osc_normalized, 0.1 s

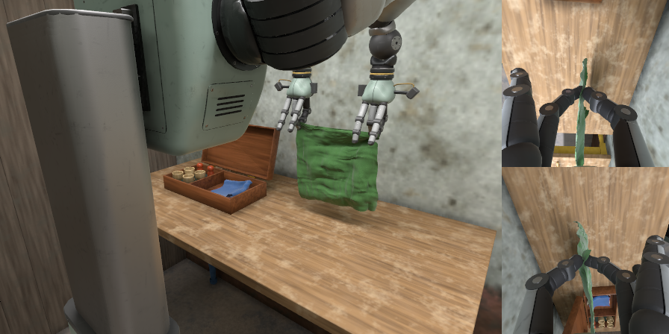R 576 -171 320, 0 0 -100, -100 1 0, 0, tips 0 -12 143, 23 87 142, 0 4 143, -23 77 145. L 581 75 321, 1 1 -100, 100 -1 0, 0, tips 0 5 144, 23 -84 143, 0 -7 149, -23 -89 140. Base. Camera -291 -475 520, 71 63 -32, 66 -75 -2

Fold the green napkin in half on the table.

[0.002, -0.001, -0.067, 0.000, 0.000, 0.000, 1.00, 0.000, 0.000, 0.000, 0.000, 0.000, 0.000, 0.000, 0.000, 0.000, 0.000, 0.000, 0.000, 0.006, -0.004, -0.066, 0.000, 0.000, 0.000, 1.00, 0.000, 0.000, 0.000, 0.000, 0.000, 0.000, 0.000, 0.000, 0.000, 0.000, 0.000, 0.000, 0.000, 0.000, 0.000]
